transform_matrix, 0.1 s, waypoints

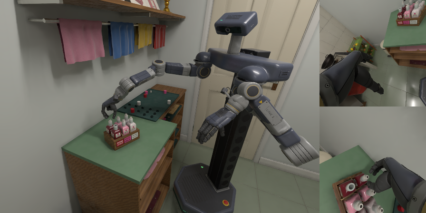R 715 -114 178, 0 0 -100, 90 -43 0, 25, tips 15 27 124, 24 67 125, 7 67 125, -10 39 64, -21 38 58. L 293 295 264, 0 0 -100, -100 0 0, 96, tips 15 12 123, 21 -106 124, 4 -106 125, -13 -107 122, -28 -104 102. Base. Camera 677 765 678, -26 -85 -45, -96 28 4
right matrix: 0.428 0.904 -0.002 0.715 0.904 -0.428 0.000 -0.114 -0.001 -0.002 -1.000 0.178; gripper: 0.025; thumb: 0.015 0.027 0.124; index: 0.024 0.067 0.125; middle: 0.007 0.067 0.125; ring: -0.010 0.039 0.064; little: -0.021 0.038 0.058
left matrix: 0.000 -1.000 -0.002 0.293 -1.000 0.000 -0.001 0.295 0.001 0.002 -1.000 0.264; gripper: 0.096; thumb: 0.015 0.012 0.123; index: 0.021 -0.106 0.124; middle: 0.004 -0.106 0.125; ring: -0.013 -0.107 0.122; little: -0.028 -0.104 0.102
base: 0.000 0.000 0.000

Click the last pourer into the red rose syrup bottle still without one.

right matrix: 0.425 0.905 -0.004 0.695 0.905 -0.425 0.000 -0.150 -0.001 -0.003 -1.000 0.193; thumb: 0.015 0.026 0.124; index: 0.024 0.066 0.125; ring: -0.010 0.039 0.065
left matrix: 0.000 -1.000 -0.003 0.294 -1.000 0.000 -0.002 0.294 0.002 0.003 -1.000 0.264
